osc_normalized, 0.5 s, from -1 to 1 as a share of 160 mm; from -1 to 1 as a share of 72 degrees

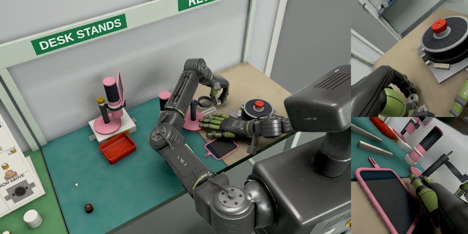R 422 19 764, 31 16 -94, 72 60 34, 30, tips 56 104 75, 27 143 97, 4 155 100, -17 145 98, -40 122 85. L 559 -37 837, 0 0 -100, -17 99 0, 13, tips 15 -31 125, 24 -59 126, 6 -60 126, -10 -41 64, -21 -39 58. Base. Camera -218 433 1647, 67 -24 -71, -38 -92 -4

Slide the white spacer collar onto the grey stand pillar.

[0.000, 0.000, 0.000, 0.000, 0.000, 0.000, 0.68, 0.000, 0.000, 0.000, 0.000, 0.000, 0.000, 0.000, 0.000, 0.000, 0.000, 0.000, 0.000, 0.000, 0.000, 0.000, -0.076, 0.230, 0.595, 0.000, 0.000, 0.000, 0.99, 0.000, 0.000, 0.000, -0.001, 0.008, -0.002, 0.000, 0.006, -0.004, 0.001, 0.000, -0.021, 0.003, 0.000, -0.013, 0.000, 0.000, 0.000]
